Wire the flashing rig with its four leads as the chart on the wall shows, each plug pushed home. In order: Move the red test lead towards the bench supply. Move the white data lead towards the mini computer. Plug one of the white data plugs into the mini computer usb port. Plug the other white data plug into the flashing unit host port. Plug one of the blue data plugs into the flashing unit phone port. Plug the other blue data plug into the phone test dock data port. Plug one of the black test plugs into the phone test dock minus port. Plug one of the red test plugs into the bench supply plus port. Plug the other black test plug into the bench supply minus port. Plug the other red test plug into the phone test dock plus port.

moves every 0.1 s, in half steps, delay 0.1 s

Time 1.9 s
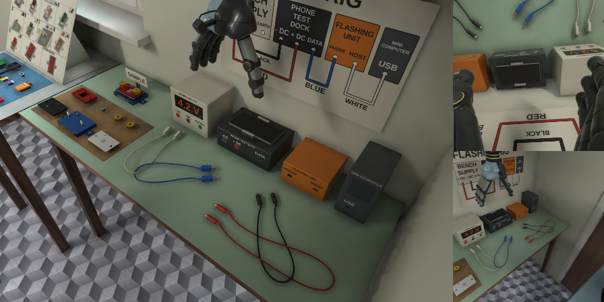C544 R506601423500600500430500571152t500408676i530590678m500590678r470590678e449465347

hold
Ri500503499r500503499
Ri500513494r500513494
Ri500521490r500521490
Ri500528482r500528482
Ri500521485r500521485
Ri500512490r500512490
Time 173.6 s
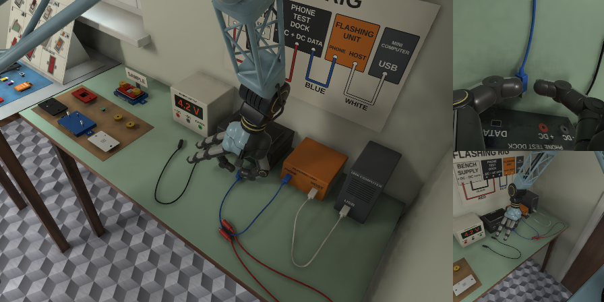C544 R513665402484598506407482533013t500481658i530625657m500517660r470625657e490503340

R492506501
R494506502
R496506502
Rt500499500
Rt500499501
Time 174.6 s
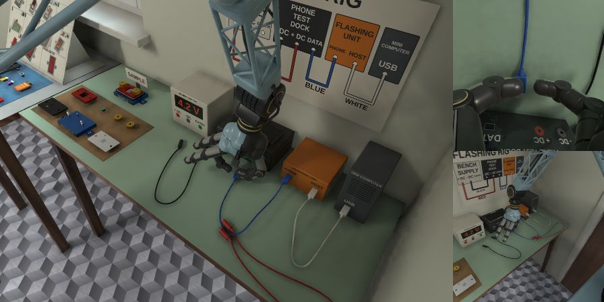C544 R512666403484598506407483533013t500481657i530625657m500517660r470625657e490503341

R500500500500502500500t500499502m500499500
R500498500500506500500t500503501m500497500
R504498498t500502499i500499501m500495498r500498502
R507500497t500507496i500494505m500489494r500493506
R511502495t500510494i500493506m500484491
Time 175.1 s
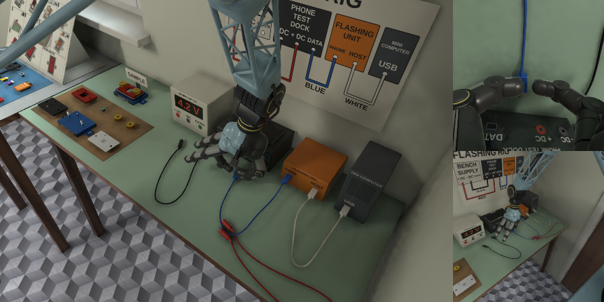C544 R512666403484599506408483535008t500483657i530624657m500514659r470624657e490502341

R509502496t500508496i500493506m500488494r500493506
R509500496t500497503i500504496m500506505r500505496
R507500497t500497503
R507502497
R506502498
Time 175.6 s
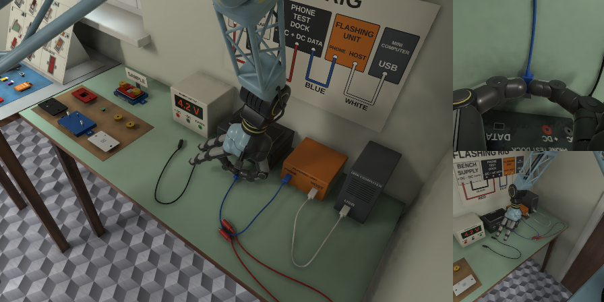C544 R514666402484598506408483535003t500485657i530623658m500511659r470624658e491503340

R504502498
R502504499m500501500
R498504501
R496502502
hold
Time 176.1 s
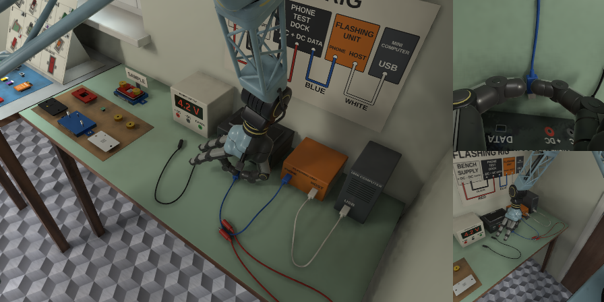C544 R515667402484598506408483535006t500484657i530624657m500513660r470624657e491504340

hold
hold
R497498503
R493498505
R491500504
R492500501t500498500m500502500
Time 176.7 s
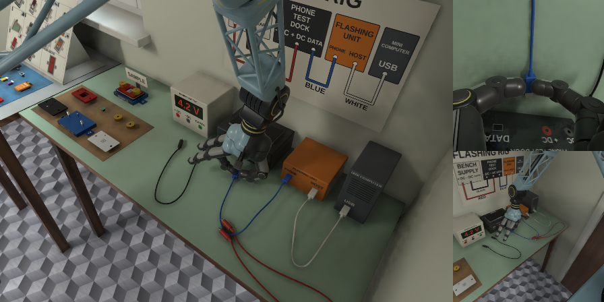C544 R514667402484598507408483535006t500484658i530624657m500513660r470625657e491504340

R494500501t500497500m500503500
R494500501m500504500
R496502500m500502500
R496502500
hold
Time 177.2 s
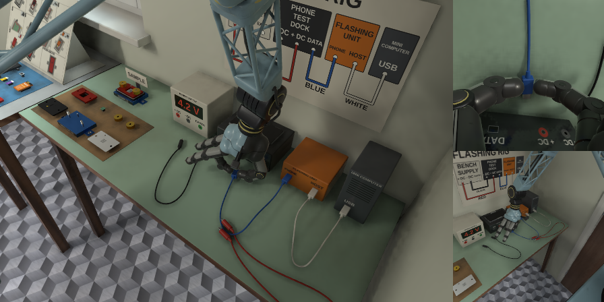C544 R512667402484598507408483535012t500482658i530624657m500516660r470625657e491503341

hold
hold
hold
R500502500499500498500
R499506498498500496500
